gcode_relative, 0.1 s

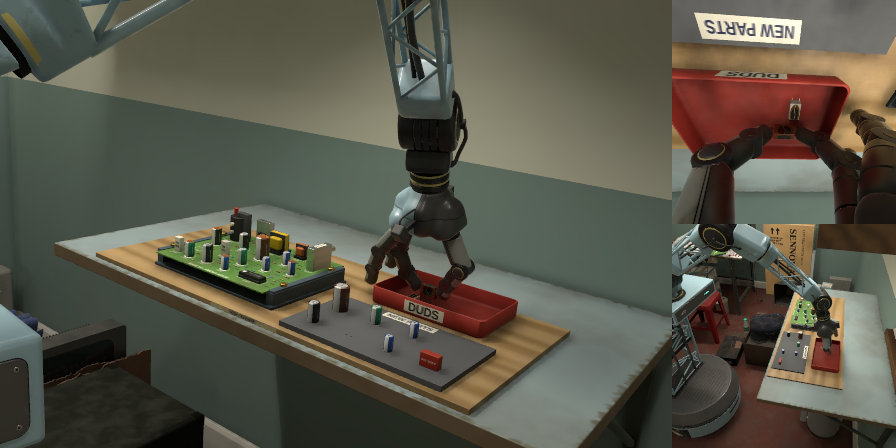R 888 73 844, 26 6 -96, -11 99 3, 30, tips 0 -27 176, 30 95 176, 0 25 178, -30 95 176. Base. Camera -1 -534 1213, 71 66 -26, 69 -72 8

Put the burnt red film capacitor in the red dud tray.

G91 G1 X0.0 Y0.0 Z0.0 A0.0 B0.0 C0.0 S35.4
M100 (index) 0.0 8.0 -4.3
M100 (ring) 0.0 8.0 -4.3
